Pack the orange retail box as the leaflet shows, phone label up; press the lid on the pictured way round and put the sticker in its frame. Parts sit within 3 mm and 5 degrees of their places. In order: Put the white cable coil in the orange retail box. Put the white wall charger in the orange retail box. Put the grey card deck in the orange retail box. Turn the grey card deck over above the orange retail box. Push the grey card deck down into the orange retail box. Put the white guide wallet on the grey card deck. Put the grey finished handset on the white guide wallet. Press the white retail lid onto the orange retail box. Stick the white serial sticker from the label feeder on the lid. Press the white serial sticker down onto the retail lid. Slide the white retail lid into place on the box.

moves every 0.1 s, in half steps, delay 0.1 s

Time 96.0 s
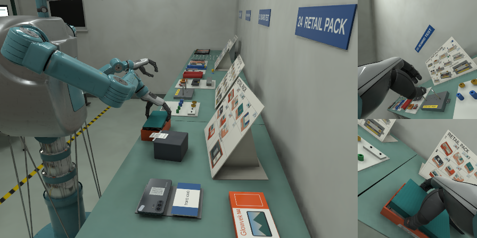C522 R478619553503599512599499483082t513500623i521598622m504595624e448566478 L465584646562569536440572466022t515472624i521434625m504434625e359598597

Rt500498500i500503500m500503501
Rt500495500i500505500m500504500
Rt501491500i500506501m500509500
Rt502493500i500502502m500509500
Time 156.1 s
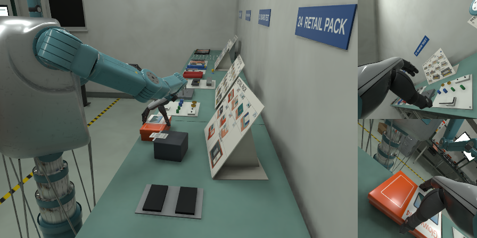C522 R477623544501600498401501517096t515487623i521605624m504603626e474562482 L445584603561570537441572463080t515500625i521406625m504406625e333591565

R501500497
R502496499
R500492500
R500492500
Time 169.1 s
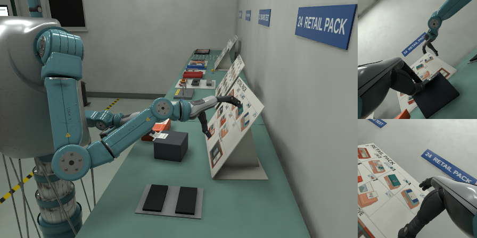C522 R541585457569570519567428519096t515479618i521615619m504615620e435593404 L476614499580556479446583514000t515461624i517450625m506456567e356601534

L498480501
L500472500
L500462500t502495499i500501499
L501450502
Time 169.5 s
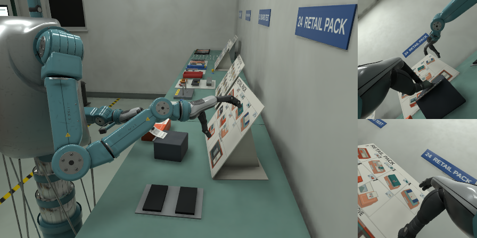C522 R541585457569570519567428519096t515479618i521615619m504615620e435593404 L476608499580556479446583514000t515461624i517450625m506456567e356601535

L499442509
L497448527501498504500
L494470549503496508500
L492490560503496509500
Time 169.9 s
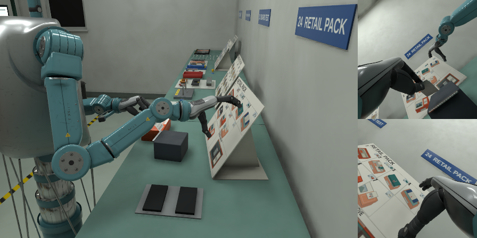C522 R541585457569570519567428519096t515479618i521615619m504615620e435593404 L475598503579558480444581514000t516461624i517450625m506456567e357601541

L493500558501496510500e496488559
L493508564502494512500
L491518582503494514500
L490522584503494514500
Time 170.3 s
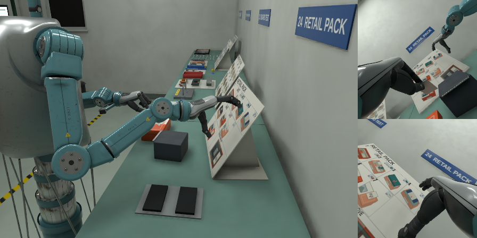C522 R541585457569570519567428519096t515479618i521615619m504615620e435593404 L473599518574565484437576514000t516461624i517450625m506456567e356598553

L491526575504494511500
L495522551503496508500
L497510522501498504500
hold
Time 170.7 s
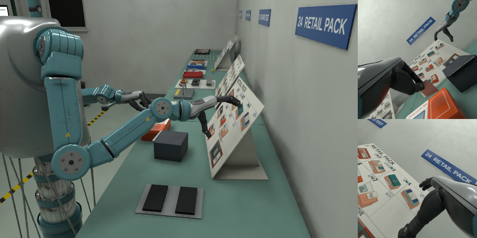C522 R541585457569570519567428519096t515479618i521615619m504615620e435593404 L471603531570570487431571513000t516461624i517450625m506456567e353594565

hold
hold
L506506498492496494500
L512510498485494488500
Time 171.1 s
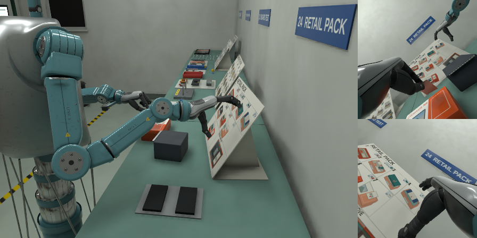C522 R541585457569570519567428519096t515479618i521615619m504615620e435593404 L471603532570570487431571512000t516461624i517450625m506456567e353594565

L515512499483492487500
L513512500483492487500
L506516500488494491500
L500520500494496496500
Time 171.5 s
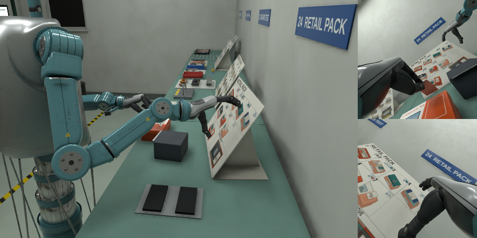C522 R541585457569570519567428519096t515479618i521615619m504615620e435593404 L474606531577561483438578499000t516461624i517450625m506456567e352598555

L492518501498498501500
L487514500500500506500
L486512503501500510500
L486512503502500512500
